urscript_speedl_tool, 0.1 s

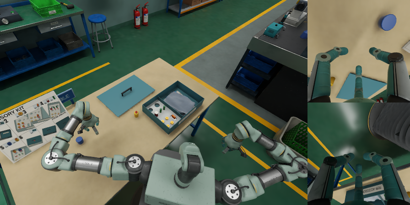R 501 913 407, 0 100 0, -97 0 24, 27, tips 0 -21 146, 19 11 147, -19 11 147. L -352 946 542, 2 100 4, -98 3 -18, 60, tips 0 38 147, 33 -19 147, -33 -19 147. Base. Camera 1062, 4 77 64, 100 -5 0

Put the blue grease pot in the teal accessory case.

speedl(in_tool([0.000, 0.000, 0.000, 0.00, 0.00, 0.00]), a=5) # right
rq_move(207) # right
set_thumb([0.000, 0.000, 0.000]) # right
set_index([0.000, 0.000, 0.000]) # right
set_middle([0.000, 0.000, 0.000]) # right
speedl(in_tool([0.023, 0.175, 0.042, -0.01, -0.04, -0.24]), a=5) # left
rq_move(148) # left
set_thumb([0.000, 0.000, 0.000]) # left
set_index([0.000, 0.000, 0.000]) # left
set_middle([0.000, 0.000, 0.000]) # left
set_base([0.000, 0.000, 0.00])
